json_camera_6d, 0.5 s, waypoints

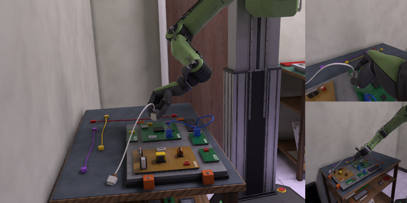R 9 46 1177, -36 91 -19, -77 -18 61, 10, tips 16 29 124, 17 63 125, 7 45 63, -10 43 55. Base. Camera 1271, -5 -96 -27
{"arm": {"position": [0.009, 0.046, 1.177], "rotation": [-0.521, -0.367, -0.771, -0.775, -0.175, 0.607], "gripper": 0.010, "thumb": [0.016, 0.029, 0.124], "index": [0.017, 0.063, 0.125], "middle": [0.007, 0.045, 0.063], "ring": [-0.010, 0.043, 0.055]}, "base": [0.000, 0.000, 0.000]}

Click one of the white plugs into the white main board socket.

{"arm": {"position": [-0.002, 0.073, 1.194], "rotation": [0.034, -0.170, -0.985, -0.999, -0.014, -0.032], "gripper": 0.000, "thumb": [0.019, 0.050, 0.117], "index": [0.019, 0.042, 0.117], "middle": [0.007, 0.045, 0.063], "ring": [-0.010, 0.042, 0.056]}, "base": [0.000, 0.000, -0.001]}
